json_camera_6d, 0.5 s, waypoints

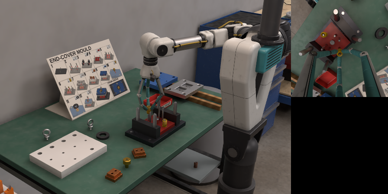R 15 44 1772, -2 91 42, -92 -18 34, 15, tips 0 -13 198, 12 7 199, -12 7 200. Base. Camera 1735, 3 -91 -42
{"arm": {"position": [0.015, 0.044, 1.772], "rotation": [-0.381, 0.379, -0.844, -0.924, -0.180, 0.336], "gripper": 0.015, "thumb": [0.000, -0.013, 0.198], "index": [0.012, 0.007, 0.199], "middle": [-0.012, 0.007, 0.200]}, "base": [0.000, 0.000, 0.000]}

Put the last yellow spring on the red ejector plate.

{"arm": {"position": [0.015, 0.049, 1.774], "rotation": [-0.381, 0.379, -0.843, -0.924, -0.186, 0.333], "gripper": 0.001, "thumb": [0.000, -0.005, 0.196], "index": [-0.005, 0.001, 0.193], "middle": [0.004, 0.001, 0.194]}, "base": [0.000, 0.000, 0.000]}
